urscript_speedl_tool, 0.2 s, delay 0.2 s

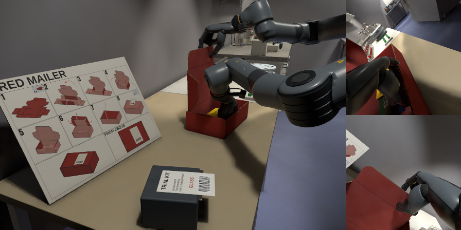R 127 138 1017, -34 91 23, -77 -42 49, 12, tips 17 26 123, 25 66 125, 6 43 75, -13 40 67. L 196 385 898, -4 100 0, -52 -2 -85, 72, tips 17 -3 124, 28 -91 125, 6 -91 124, -13 -40 67. Base. Camera 404, 0 36 93, 100 1 0

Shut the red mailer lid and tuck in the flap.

speedl(in_tool([0.000, -0.003, -0.004, 0.00, 0.00, 0.00]), a=5) # right
rq_move(247) # right
set_thumb([0.000, 0.011, 0.000]) # right
set_index([-0.001, -0.014, 0.000]) # right
set_middle([0.000, 0.000, 0.000]) # right
set_ring([0.000, 0.000, 0.000]) # right
speedl(in_tool([0.000, 0.000, 0.000, 0.00, 0.00, 0.00]), a=5) # left
rq_move(60) # left
set_thumb([0.000, 0.000, 0.000]) # left
set_index([0.000, 0.000, 0.000]) # left
set_middle([0.000, 0.000, 0.000]) # left
set_ring([0.000, 0.000, 0.000]) # left
set_base([0.000, 0.000, 0.00])
